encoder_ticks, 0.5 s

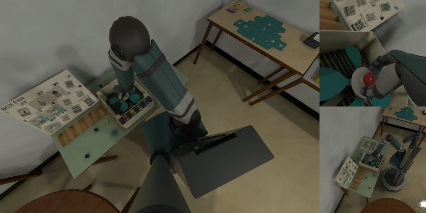R joints -34 36 128 -21 -7, 453 276 846, 5 -6 -100, 77 64 0, 46, tips 15 16 124, 24 78 126, 6 77 126. Torso joints 647. Base. Camera -8 152 1573, 34 -13 -93, -37 -93 0
1664,2456,3500,1809,1963,46,15,16,124,24,78,126,6,77,126,647,0,0,2048

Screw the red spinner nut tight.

1645,2461,3517,1758,1752,46,14,16,124,24,78,126,6,77,126,647,0,0,2048
